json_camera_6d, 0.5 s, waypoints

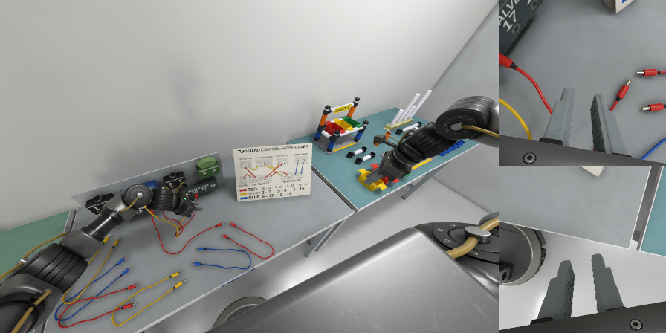R 441 46 611, -19 56 80, 64 -55 54, 20. L -239 186 772, 38 32 87, 70 51 -50, 20. Base. Head -21 46. Camera 812, 0 -70 -72
{"right": {"position": [0.441, 0.046, 0.611], "rotation": [-0.744, -0.616, 0.257, 0.640, -0.550, 0.537], "gripper": 0.020}, "left": {"position": [-0.239, 0.186, 0.772], "rotation": [0.605, -0.795, 0.032, 0.699, 0.512, -0.498], "gripper": 0.020}, "base": [0.000, 0.000, 0.000], "head": [-0.375, 0.800]}

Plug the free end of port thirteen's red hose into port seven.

{"right": {"position": [0.441, 0.046, 0.611], "rotation": [-0.744, -0.616, 0.257, 0.640, -0.550, 0.537], "gripper": 0.020}, "left": {"position": [-0.171, 0.251, 0.790], "rotation": [0.802, -0.583, -0.133, 0.374, 0.662, -0.650], "gripper": 0.020}, "base": [0.000, 0.000, 0.000], "head": [-0.374, 0.800]}
